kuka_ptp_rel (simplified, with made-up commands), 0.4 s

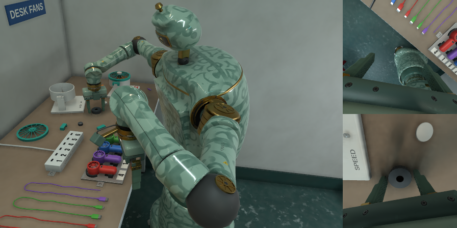R joints 98 90 -100 118 -124 87 -91, 400 -444 15, 1 1 -100, -100 -8 -1, 60. L joints 115 62 -78 138 -115 125 -146, 368 235 205, 0 0 -100, 0 -100 0, 110. Torso joints 190. Base. Camera 478 758 707, -33 -79 -51, -94 35 7

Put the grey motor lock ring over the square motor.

R: PTP_REL {A1 -0.01, A2 0.06, A3 0.07, A4 0.14, A5 -0.05, A6 0.16, A7 0.05}
R: GRIP(37.9)
